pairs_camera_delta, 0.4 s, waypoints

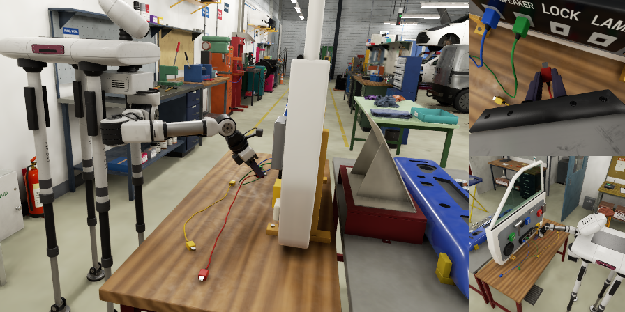R 89 60 1309, 54 74 41, 31 28 -91, 19. Base. Camera 546, 4 -96 -28

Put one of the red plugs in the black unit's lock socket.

position x=+12 y=-19 z=-5 rotation rx=-0.5 ry=+17.6 rz=+4.8 grip=-19 | base forward=+0 left=+0 turn_left=+0.0
